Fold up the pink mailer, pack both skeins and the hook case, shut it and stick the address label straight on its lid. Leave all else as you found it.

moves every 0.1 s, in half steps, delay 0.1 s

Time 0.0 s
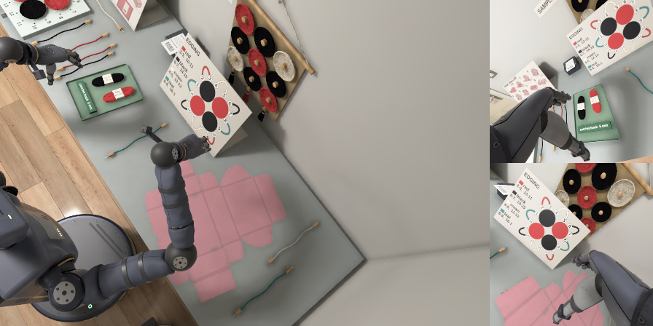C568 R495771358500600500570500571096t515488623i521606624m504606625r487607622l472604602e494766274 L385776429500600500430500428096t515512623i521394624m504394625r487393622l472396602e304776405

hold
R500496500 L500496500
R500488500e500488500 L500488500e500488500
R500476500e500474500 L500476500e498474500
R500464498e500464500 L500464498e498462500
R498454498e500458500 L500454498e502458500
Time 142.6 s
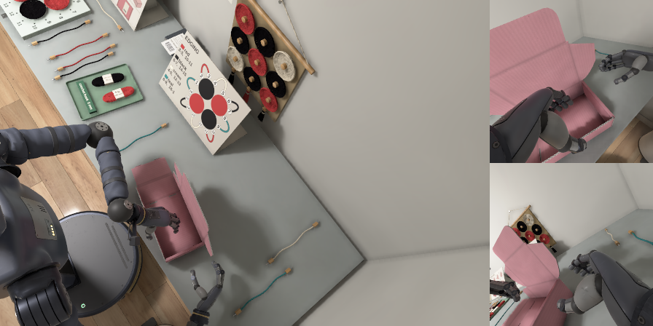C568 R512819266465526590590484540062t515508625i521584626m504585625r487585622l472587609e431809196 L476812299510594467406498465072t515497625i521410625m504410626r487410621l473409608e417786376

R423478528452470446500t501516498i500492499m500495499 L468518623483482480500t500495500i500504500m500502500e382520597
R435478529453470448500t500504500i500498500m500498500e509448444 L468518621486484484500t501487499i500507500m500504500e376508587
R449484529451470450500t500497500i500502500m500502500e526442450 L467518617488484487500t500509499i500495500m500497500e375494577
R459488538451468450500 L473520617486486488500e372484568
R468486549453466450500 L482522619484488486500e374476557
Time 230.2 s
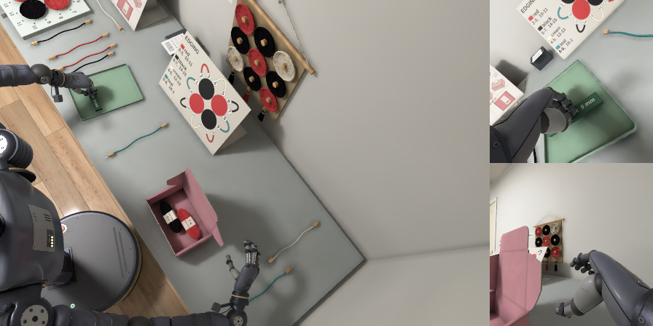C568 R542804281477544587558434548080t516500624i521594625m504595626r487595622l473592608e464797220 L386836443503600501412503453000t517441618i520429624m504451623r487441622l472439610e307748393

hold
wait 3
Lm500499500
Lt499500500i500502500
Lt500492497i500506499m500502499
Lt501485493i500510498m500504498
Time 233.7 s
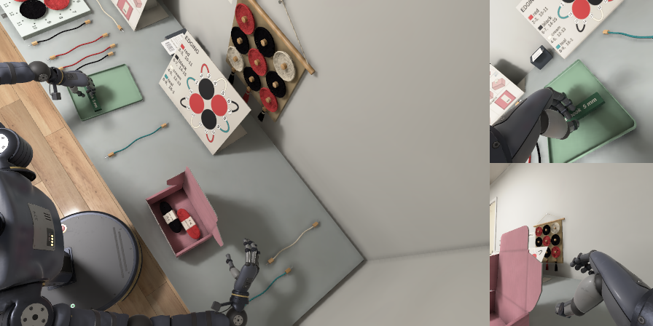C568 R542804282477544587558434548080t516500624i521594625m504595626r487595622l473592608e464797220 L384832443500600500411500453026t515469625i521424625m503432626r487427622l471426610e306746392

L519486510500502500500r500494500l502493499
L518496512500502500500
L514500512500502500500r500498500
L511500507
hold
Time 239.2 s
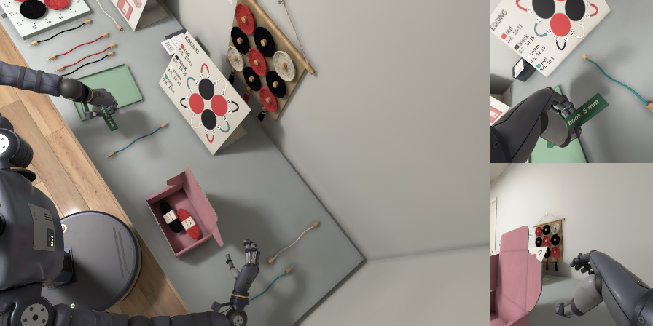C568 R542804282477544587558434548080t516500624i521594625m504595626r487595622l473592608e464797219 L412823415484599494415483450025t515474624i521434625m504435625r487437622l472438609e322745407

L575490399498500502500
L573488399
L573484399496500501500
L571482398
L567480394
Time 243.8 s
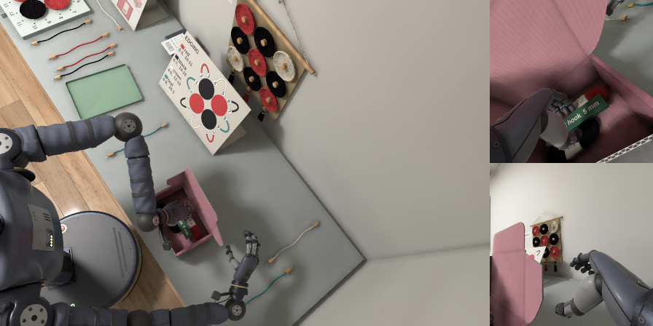C568 R541805292478543588561436546080t516500624i521594625m504595626r487595622l473592608e463799225 L490835313501600499415501448040t514481624i521427625m504426625r488425622l472424609e446757372

Li500494500
L498522502t501506501m500497501
Lm500497501
Li500495501
Lt501506501
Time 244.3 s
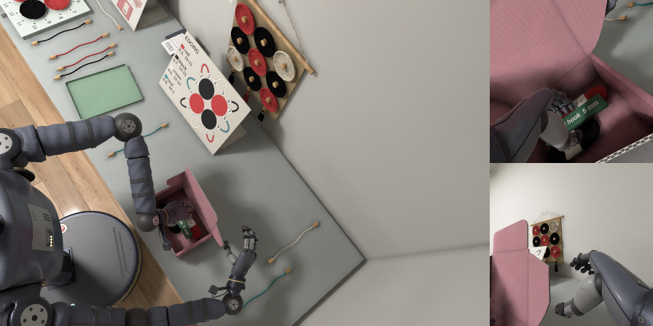C568 R541805293479542588562436546080t516500624i521594625m504595626r487595622l473592608e462800225 L490835313501600499415500448043t515482624i521425625m504424624r488424622l472422609e446757372

R504502501
R506504501 Lt501506502m500497502
hold
hold
R504502501 Lt501506501i500497501
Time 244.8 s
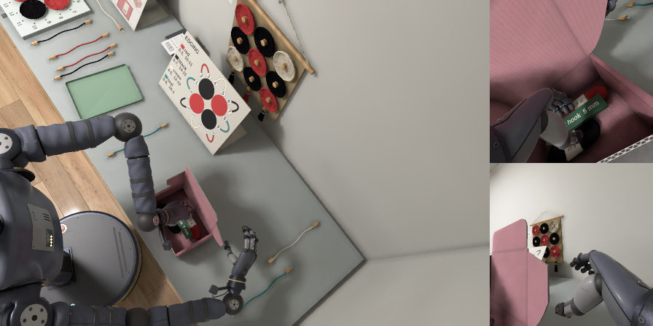C568 R541805293479542588562436546080t516500624i521594625m504595626r487595622l473592608e462799225 L490835313501600499415500448044t515483625i521423625m504425625r488424622l472422609e446757372

hold
R497502508
R487502522 L496526501i500498501
R473504522 Lt501506500
R462504505 Li500499500
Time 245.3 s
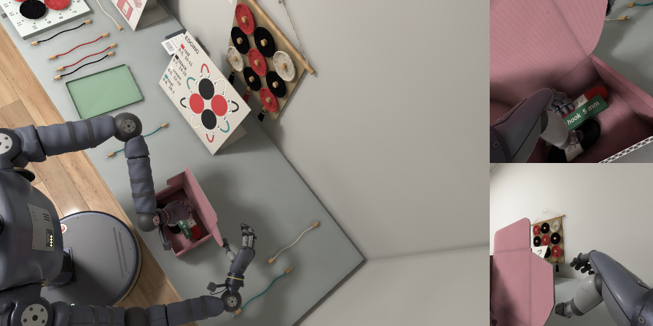C568 R539805296479543588561436546080t516500624i521594625m504595626r487595622l473592608e461801226 L490835313501600499415500448045t515483625i521423626m504424625r488424622l472422609e446757372

R452504490 Li500499500m500498501
R444500491
R442498506t501499500 Li500499500
R445496528e459526483 Lt501504500
R456496548t507497501 Li500499500
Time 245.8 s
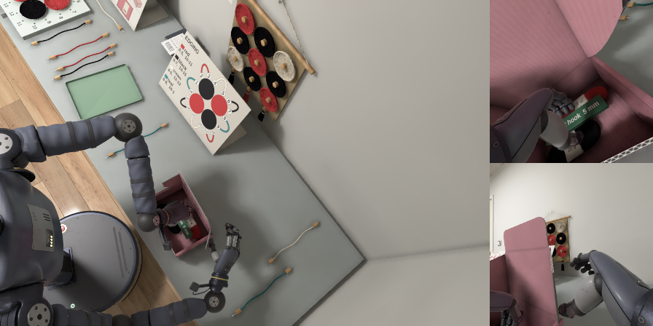C568 R525805296480543588561436546079t509501624i521594625m504595626r487595622l473592608e449810220 L490835313501600499415501448046t515484625i521423626m504425625r488424622l472422609e446757372

R476496562t508498501 Lt501503500i500500501
R499496565t509499501 Li500501500
R522498562t509502501
R526482547503496494500 Lt501502501
R503450522507488477500t503505501
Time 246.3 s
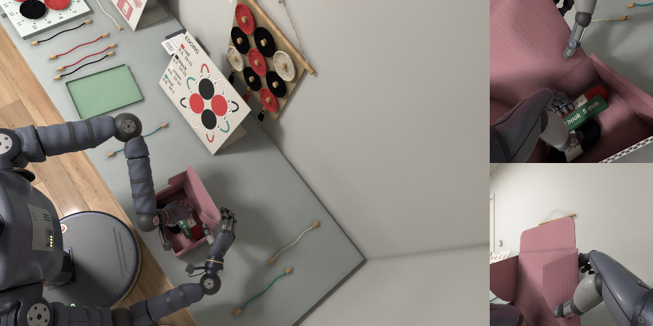C568 R522803310478543588561435546085t518495624i521594625m504595626r487595622l473592608e448811225 L490835313501600499415501448046t515485624i521423626m504424625r488424622l472422609e446757372

R480422501511482460500t500506501 Lt501501501
R469412492513476448500t499506500 Li500502500
R469426492515474444500t497504500i500499500r500498500l500502499
R475458495515474446500t496508501i500496501m500498500r500494500l500499501 Lt501501501
R479486497515474446500 Lt501500500i500503500
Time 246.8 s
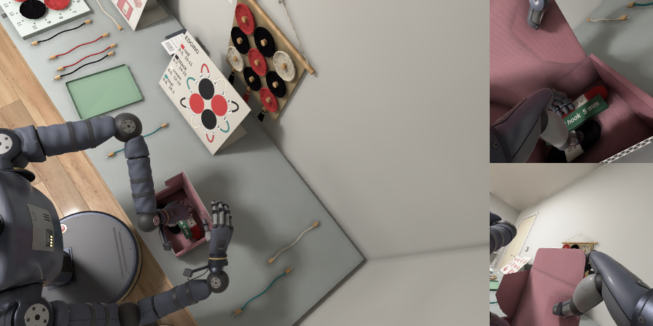C568 R515784310479543588519413546082t520497624i521593625m504595626r487594622l473592608e454807229 L490835313501600499415501448046t515484625i521423626m504424625r488424622l472422609e446757372

R479498497515472444500t496511501i500494500m500497499r500495500l499498501
R479506497515472444500t495512501
R480516499515474444500m500498500e526476511
R482524500513476448500t492507500i500501500m500500501e526476497 Lt501499501i500504500
R486534502510480456500t491503500m500501500e519480493 Le503506492
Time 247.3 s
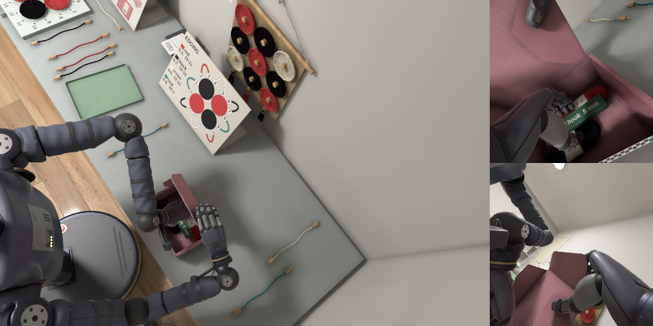C568 R508785308478542588460414531070t524505625i520587625m504591625r487588622l472589609e462800232 L490835313501600500415501448046t515484624i521423626m504424625r488424622l472422609e446757372

R492544503508486469500t491498500i501502500 Li500504499
R497550504505492479500t491499500i502496500m500497500r500498500l500498500 Lt501499500
R501550508502496488500t491497499i503494500r500495500l500496500 Li500503499m500499500
R503544510499498496500t492496499 Li500499500
R506524499i502494501 Li500498501m500500501
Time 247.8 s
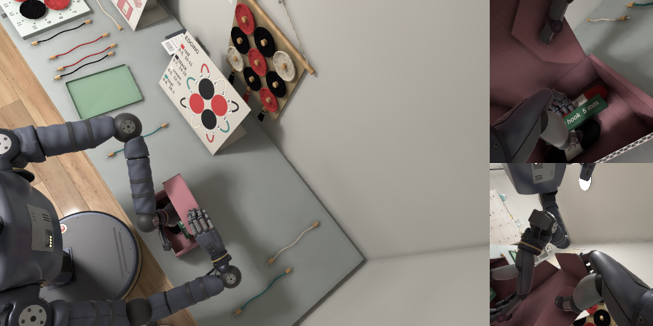C568 R507793307479541589444420524066t521510625i519593624m504589625r487585622l472586609e463799232 L490835312501600499415501448043t515483624i521427625m504423625r488424622l472422609e446756371

R507492477t494494500 Li500497501m500501501
R512466454495504511500m500499500 Lt501500500
R518452435495512535500 Li500496500
R524452424491516556500
R533458415491516566500t499497500i500503500m500503500r500509500l500504500 Lt501499500i500495500m500501501
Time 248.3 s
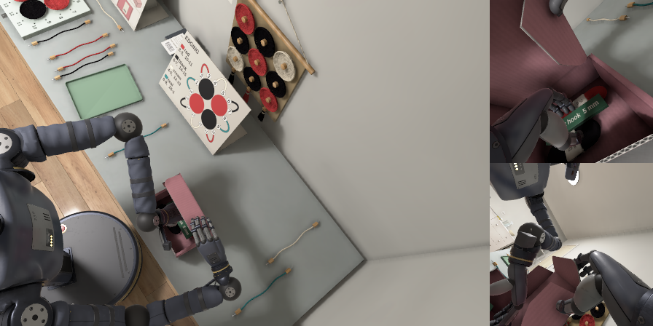C568 R508786296476540588460413529069t516504625i521588625m504589626r487583622l472585609e461801227 L490835313501600499415500448044t515483624i521427625m504424625r488424622l472422609e446756371

R533470427491512556500t500495500i500507500m500506500r500512500l500510498 Li500496501
R519488463496504529500i500506500
Rt500497500l500505498
R504502503500500502500 Lm500501501
Li501498500
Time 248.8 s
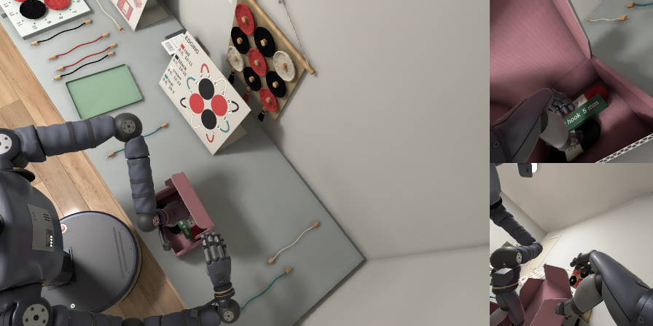C568 R512780284470536588491407535080t515499625i521594625m504594626r487595622l472594607e459802218 L490835313501600499415501448045t515483624i521424626m504424625r488424622l472422609e446756371

Lm500501501
R511494507495504511500t500507500i500493500m500493500r500492500l500492502 L496512503t500498501
R525478519486510534500t500511500i500488500m500488500r500488500l500488502 L496486503
R532468528479514553500t500511500i500489500m500488500r500488500l500488501 L492454501504498497500i499500500m500502501
R526470531478516559500t500510500i500489500m500489500r500490500 L486422498509498489500i499502500m500501500e506458499
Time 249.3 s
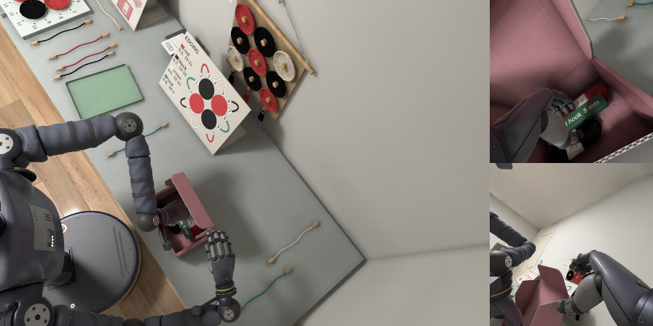C568 R516777287468536587509409541064t515507625i521585626m504586626r487586622l473584610e459801217 L490833313500600500415500448044t516482625i522422625m504425626r488424622l472422609e446756372

R518476526480516561500t500508500i500495500m500495500r500495500 L465416495513500480500m500500499e508450497
R513482518478516561500t500503500i500496500m500496500r500496500 L436424490516502472500t500500499m500499499e511458478
R510486517476518560500t500502500 L420442507519498473500
R511484519478518559500t500502500i500497500m500498500r500499500 L419462545520490483500
R510486531478518559500t500511498i500493499m500496499 L421476575515486490500
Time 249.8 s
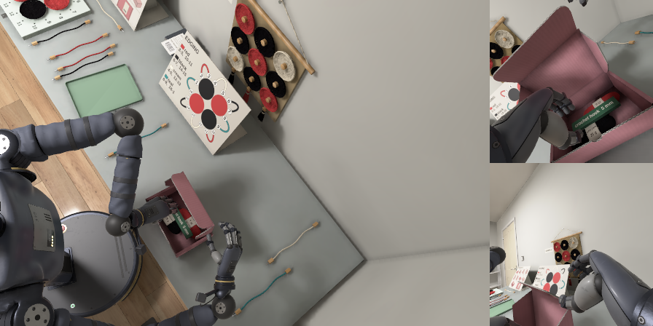C568 R521771294460533585565445552047t515515625i521577626m504577626r487578622l473580609e459798208 L474812316521596516419527448042t516482624i521424625m504425625r488424622l472422609e448745371

R507488552478518559500t500501500i501500500m500500499e508480483 L425484591511488494500e478488549
R497502565480518559500i500502500m500501500e521462479 L439488599508490497500e475452552
R475526566480518561500e514464472 L460490608e461430568
R463538543484516549500e500480472 L481492614e436442593
R463532513493508525500 L498494617501498504500e412458609
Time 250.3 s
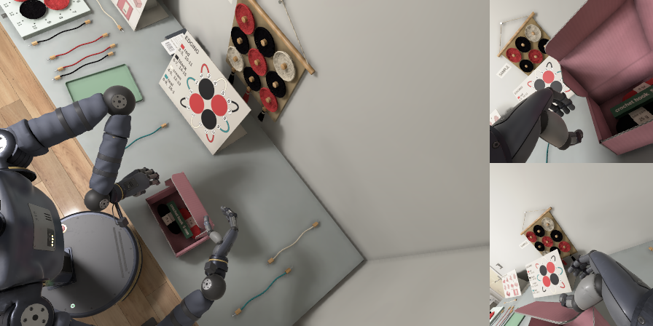C568 R518773308457527586588493547046t515517625i521577625m504577625r487578622l473580609e463790203 L461809341524595522424532444043t516482624i521425625m504425625r488424622l472422609e442736383

R471524492 L508496618501498506500
R478524487 L509496616499500504500e375488606
R482528488 L503494615498502502500e345522609
R485530490 L493490616498506498500e315550597
R487532494t498500499 L484488605499508494500e314556571
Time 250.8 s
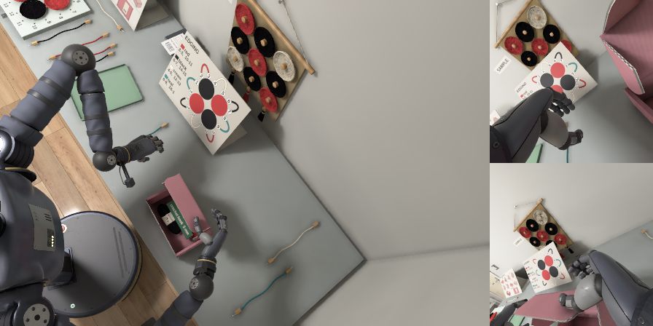C568 R512780306457526587589500545046t517516625i521577625m504577625r487578622l473580609e459792197 L462807372521596521422529444043t516482624i521425625m504425625r488424622l472422609e410732413

R491534495 L479488582501508494500e342546541
R496536497500498498500t496500499 L483490551501506496500e395532516
R496540497499498494500t494500500 L493496521e448514507
R496536497499498492500t492500500 L501500504500500498500e486502502
Rt491501500
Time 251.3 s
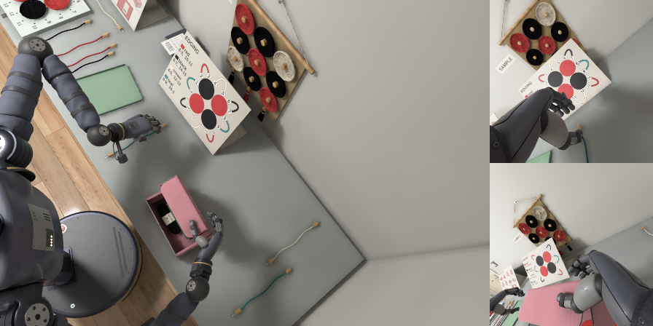C568 R509788305457527586589497545047t520515624i521577625m504577625r487578622l473580609e455796196 L458805388525595520420532449043t516482624i521425625m504425625r488424622l472422609e375742423

R502512502499500496500t490502500
Rt489502500
Rt488503499
Rt488503499
Rt488503499
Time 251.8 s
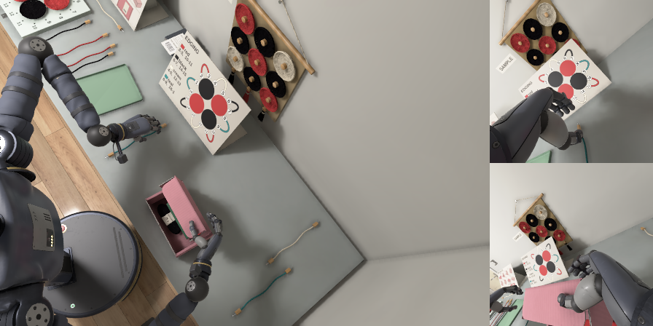C568 R509789304457527586589496546047t518515625i521577625m504577625r487578622l473580609e454797196 L458805388526595520421532448043t516482624i521425625m504425625r488424622l472422609e375741423

L504502501
Rt489502499
hold
hold
hold
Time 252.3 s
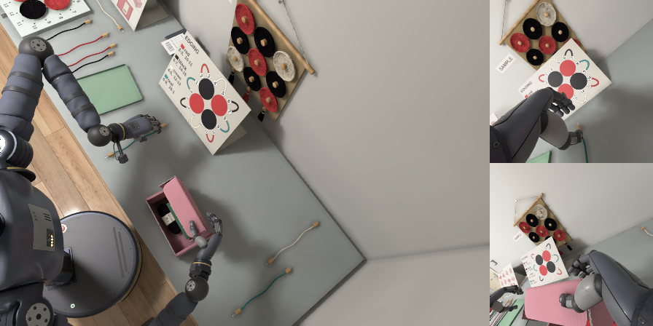C568 R509789305457527586589496546046t515516625i521577625m504577625r487578622l473580609e454797196 L459805388526595520421532448043t516482624i521425625m504425625r488424622l472422609e376741423

R476516489503494479500t490502498
R451526478507488459500
R442532475508484453500
R446534477508482453500
R453542480508480453500t497499500
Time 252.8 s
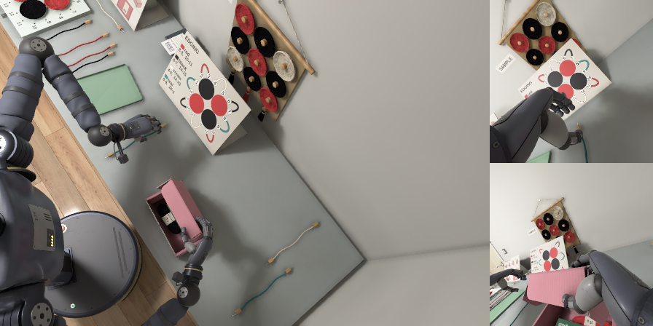C568 R499794300458536584580470552045t510518623i521577625m504578625r487578622l473580609e445802194 L459805388525595520421532448043t516482624i521425625m504425625r488424622l472422609e376741423

R457546483510480452500t498499501
R464546487508480457500t500499501
R470544490507480461500t500500501m500499500
R479536495504484469500t501501500
R486528500503488479500t501502500m500498500r501499500
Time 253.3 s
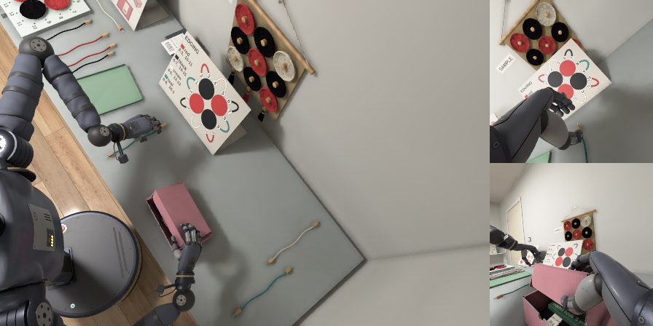C568 R489806296461546579552440561048t511515625i521577625m504578626r487579622l473580609e434810198 L459805388525595520421532448043t516482624i521425625m504425625r488424622l472422609e376741423

R492516501502492488500r501498500
Rt501504499m500497499
Ri500499500m500498499r500499500l500497500
Rt501509499i500496500m500497500l500494500
Rt501515498i500493499m500496499r500498500
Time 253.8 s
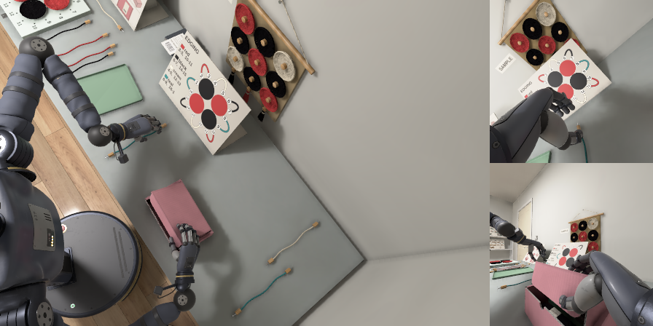C568 R488808296461548578545435562049t515514624i521577625m504579625r488579622l473578609e433812200 L459805388525595520421532448043t516482624i521425625m504425625r488424622l472422609e376741423

R498502500t500520497i500490499m500494499r500497500
R496512501501492492500t498513498i500493499m500496499r500498500
R492522503502486484500t497506499m500495500l500496500
R490526503503486479500t496502500i500496500r500499500
R492526499503488479500t496500500i500497500m500497500l500498500
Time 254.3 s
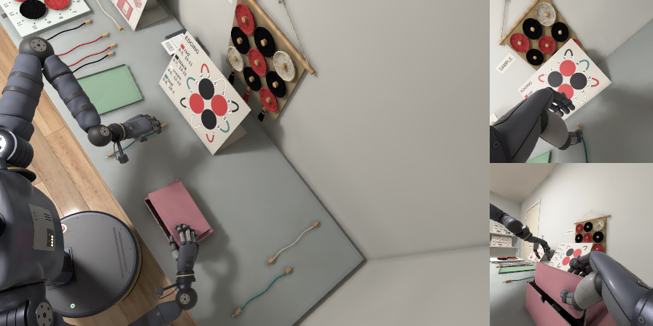C568 R487811296460551576535432564036t516523624i521573625m504576625r488577622l473573609e434812202 L459805388525595520421532448043t516482624i521425625m504425625r488424622l472422609e376741423

R494516499502492488500t497500500i500499500l500501500
Rt498500500m501499500l500501500
Rt498500500i500501500
hold
Rt499501500m500499500
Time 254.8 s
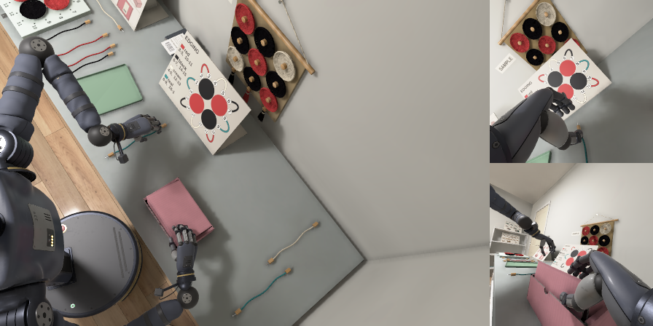C568 R486814296461552576527428564040t516519625i521573625m505575625r488577622l473573609e434813204 L459805388525595520421532448043t516482624i521425625m504425625r488424622l472422609e376741423

hold
R498500500494500503500t499501500
R492498497476506515500t499501500m500499500
R483498492463514525500t500499500i500501500m500501500r500501500l500501500
R478504489460520521500t500497500i500503500m500503500r500502500l500502500
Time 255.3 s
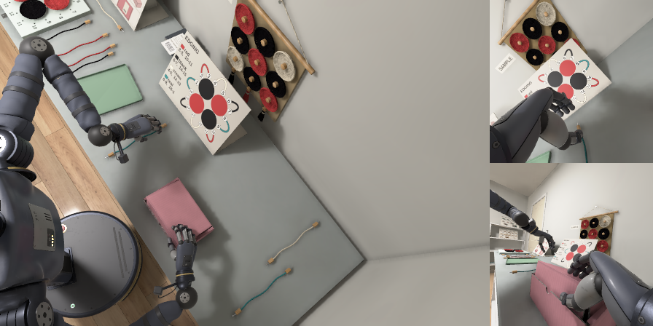C568 R484814295458560569537442573040t515519625i521573625m504575626r488578622l473574609e435810197 L459805388525595520421532448043t516482624i521425625m504425625r488424622l472422609e376741423

R480514487465520513500t500495500i500504500m500505500r500504500l500503500e498464440
R485524490474514505500t500494500i500506500m500506500r500505500l500506500e496474458
R491530495484508502500t500491500i500509500m500507500r500509500l499510500e495488478
R496532499t500493500r499508499l500510500
R498528498498502500500i500505500r499507499l501505500
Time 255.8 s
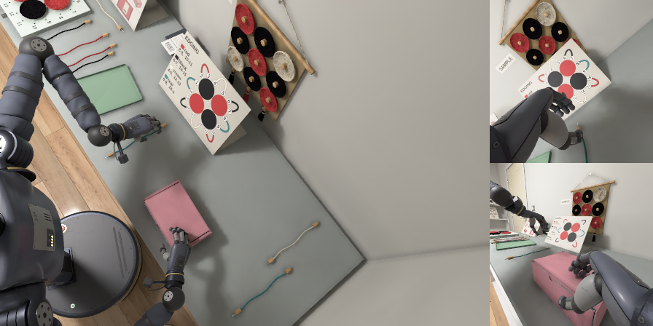C568 R481821293462571560549460578060t515509625i521583625m504584626r488589622l472586609e434805188 L459805388525595520421532448043t516482624i521425625m504425625r488424622l472422609e376741423

R498518500l501502500
Rr498501500l500501500
Rr498499501
Rr498498501l499500500
Rr497497501
Rr497496501l498499500
Rr497495501
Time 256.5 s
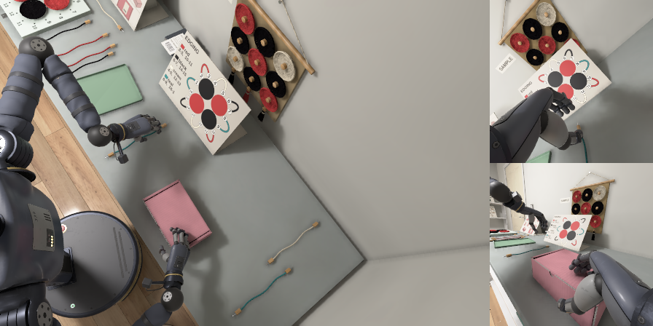C568 R480822292463571561549459577063t515508625i521585625m504585626r488592621l473589609e433805188 L459805388526595520421532448043t516482624i521425625m504425625r488424622l472422609e376741423

Re502500502 Le492516501
Rr497494501 Le486526500
Le486526500
Rr497494501l499499501 Le488524500
Rr497493501 Le486526500
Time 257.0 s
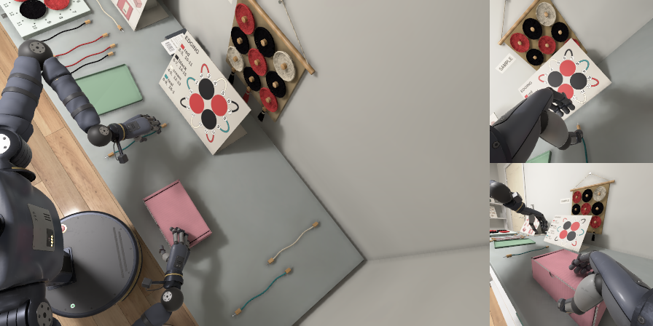C568 R480822293463570561549459577063t515508625i521585625m504585626r488591621l472589609e433805188 L459805388525595520421532448043t516482624i521425625m504425625r488424622l472422609e374746423

Le488528498
Rr497492501l500498500 Le490526497
Rl501497500 Le490524497
Rl500499500 Le490522497
Rr498492500l500501499 Le490522497
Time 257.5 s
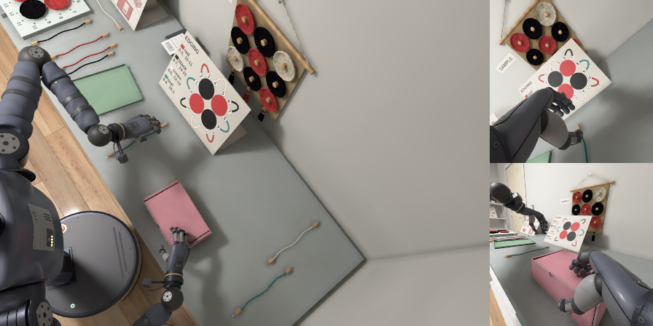C568 R480822293464570561549459577063t515508625i521585625m504585626r487590622l473586610e433805188 L459805388525595520421532448043t516482624i521425625m504425625r488424622l472422609e371753423

Rr498492500 Le493524495
Rr498491500 Le491526495
Rl500501500 Le487528496
Le489528493
Rr498490500 L502500500e491528493
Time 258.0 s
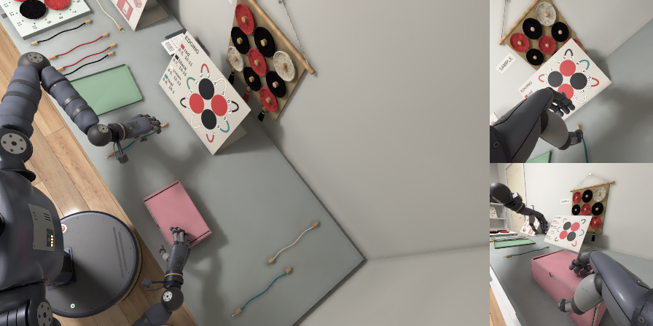C568 R480822293464570561549459577063t515508625i521585625m504585626r487589622l472588609e433805188 L459805388525595520421532448043t516482624i521425625m504425625r488424622l472422609e368759421

Le491532491
Le487534492
Le488536487
Rr498490500 Le490542485
Rr498489499 Le489546481
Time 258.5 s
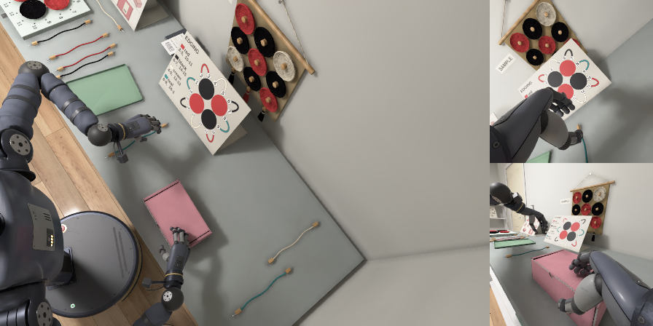C568 R480822293463570561549459577063t515508625i521585625m504585626r487589622l473588609e433805188 L459805388525595520421532448043t516482624i521425625m504425625r488424622l472422609e365768419

Le489550477
Le488554473
Rr498489500 Le490560469
Le491564463
Le492568455
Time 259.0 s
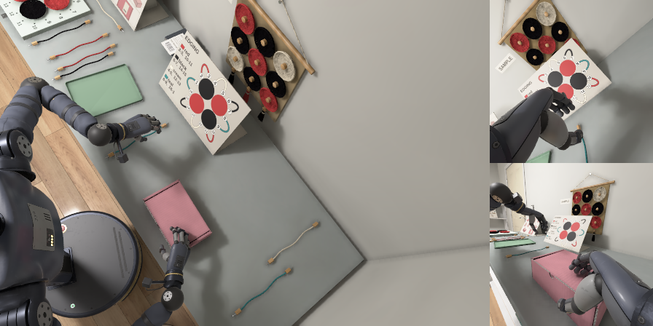C568 R480822293463570561549459577063t515508625i521585625m504585626r487589621l473588609e433805188 L459805388525595520421532448043t516482624i521425625m504425625r488424622l472422609e362782412

Rr498488500 Le493570448
R500508498 L503500506t499497500i500504500m500503500r500503500l500503500e493564446
R497494496 L500502544507498493500t500492499i500505499m500503499l500504500e462522473
R495480495 L496506589512498484500t500499500i500502500m500502500l500502500e427478500
R495462493 L493506612513498480500t501491498i500505499m500503499l500501500e418460509
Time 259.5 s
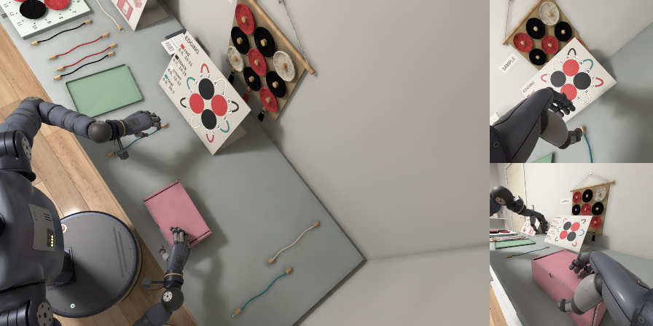C568 R480820292463570560549459577063t515508625i521585625m504585626r486582621l472588609e433805188 L459805395528593523422536449035t515477624i521428625m504427625r488427622l472425609e357797401

R499448492498500500500r500501500 L493506616515498480500t502478494i500512497m500507498e432466503
R517450492488510500500r501506500 L495506616515498480500t500498500i500502500m500501500e446480491
R537462493475520497500r501507500 L497506613515498480500t499509502i500495501m500498501e460492485
R546466494469522496500r501506500 L495506614515496480500
R546468496469524496500r501503500 L495508616516496482500
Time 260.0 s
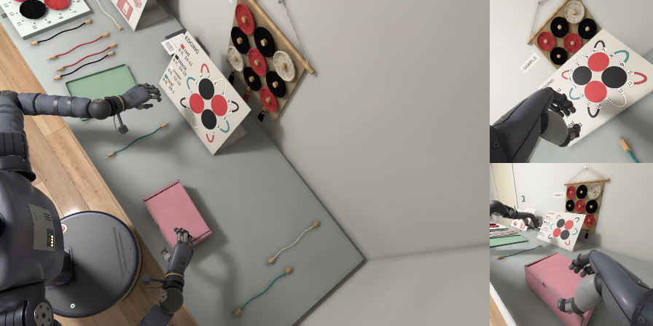C568 R486809290470580552557471577063t515508625i521585625m504585626r487584621l472588609e442795183 L458807430546581537433559455033t515476624i521429625m504429625r488427622l472425609e339790400

R546468498469526496500 L496508618514498482500
R546468498469526496500 L495508616515498480500
R546466496469524496500 L495508614515498480500
R546468496469524496500 L497508613515498480500
R548468498469526494500 L497506615515496480500
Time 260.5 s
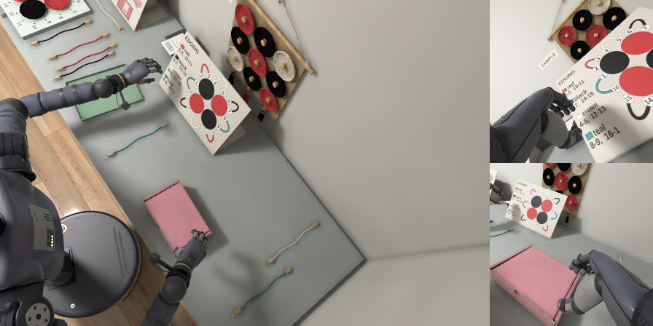C568 R498801288482592534572488568063t515508625i521585625m504585626r487586621l472588609e453790187 L457808460557568547444573462036t515478624i521428625m504428625r488427622l472425609e341795397

R546468498469524494500 L497508615513496480500
R538474499475520495500 L497508615513498480500
R528482498482514498500 L497506613516498482500
R514490498490508499500 L498506591512498484500
L499504565509498489500
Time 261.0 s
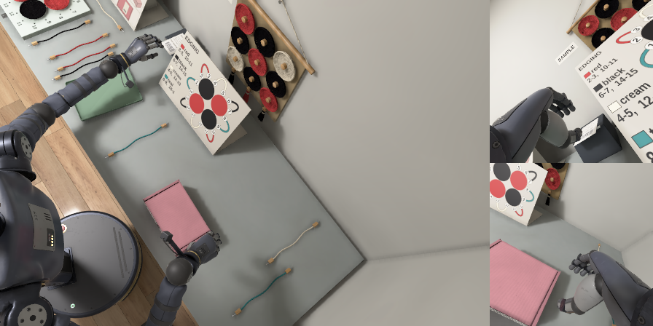C568 R509795287490598515584500555063t515508625i521585625m504585626r487586621l472588609e466783198 L457809491566550556459587472036t515478624i521428625m504428625r488427622l472425609e361801398

L499502534505498493500
L498498512502498498500
hold
R500500500
hold
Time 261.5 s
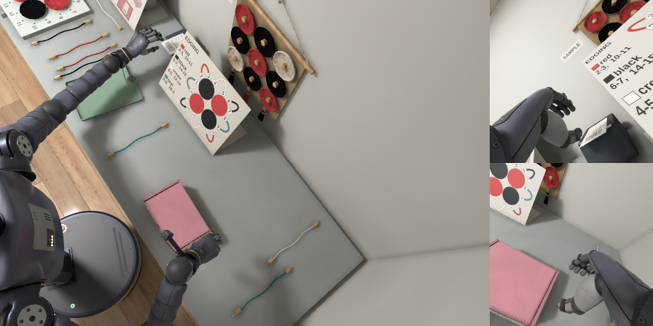C568 R509794287491598515584500554063t515508625i521585625m504585626r487586621l472588609e466783199 L456810498568545558463589474036t515478624i521428625m504428625r488427622l472425609e371799400

hold
R498500500
R496498501 L498498498
hold
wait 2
R500504500 L500504500
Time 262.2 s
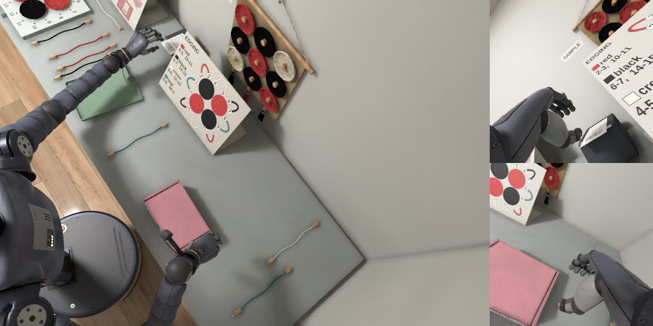C568 R508794287491598515584500555063t515508625i521585625m504585626r487586621l472588609e466783199 L456809498568545558463589474036t515478624i521428625m504428625r488427622l472425609e371800400

R500516498e500518500 L500516500e506520497
R500532498e500536502 L500532500e504538497
R500544500e500546500 L502544500e502546500
R500548502e498546500 L502548500e502544500
R500546500e498544500 L500546500e502542500
